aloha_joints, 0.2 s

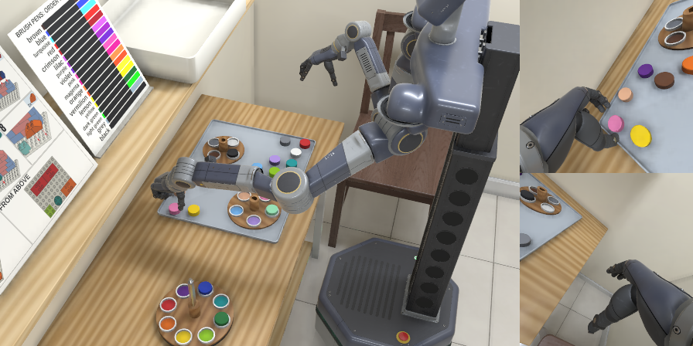R joints 6 12 33 119 16 -100 -33, 402 -342 118, 0 0 -100, 100 0 0, 96, tips 15 -12 123, 21 106 124, 4 106 125, -13 107 122, -28 104 102. L joints 36 69 -81 37 94 -48 -40, 684 293 49, 0 -1 -100, -87 50 0, 52, tips 15 -13 124, 24 -80 125, 6 -80 125, -10 -40 66, -22 -39 59. Torso joints 557. Base. Camera 63 1384 1357, 22 -68 -70, -95 -31 0
[0.625, 1.213, -1.415, 0.643, 1.640, -0.833, -0.692, 0.54, 0.015, -0.013, 0.124, 0.024, -0.080, 0.125, 0.006, -0.080, 0.125, -0.010, -0.040, 0.066, -0.022, -0.039, 0.059, 0.100, 0.216, 0.575, 2.081, 0.286, -1.740, -0.570, 1.00, 0.015, -0.012, 0.123, 0.021, 0.106, 0.124, 0.004, 0.106, 0.125, -0.013, 0.107, 0.122, -0.028, 0.104, 0.102, 0.557, 0.000, 0.000, 0.000]

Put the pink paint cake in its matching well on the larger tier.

[0.627, 1.208, -1.415, 0.644, 1.638, -0.827, -0.695, 0.54, 0.015, -0.014, 0.124, 0.024, -0.080, 0.125, 0.006, -0.080, 0.125, -0.010, -0.040, 0.065, -0.021, -0.039, 0.059, 0.100, 0.216, 0.575, 2.080, 0.286, -1.740, -0.570, 1.00, 0.015, -0.012, 0.123, 0.021, 0.106, 0.124, 0.004, 0.106, 0.125, -0.013, 0.107, 0.122, -0.028, 0.104, 0.102, 0.557, 0.000, 0.000, 0.000]
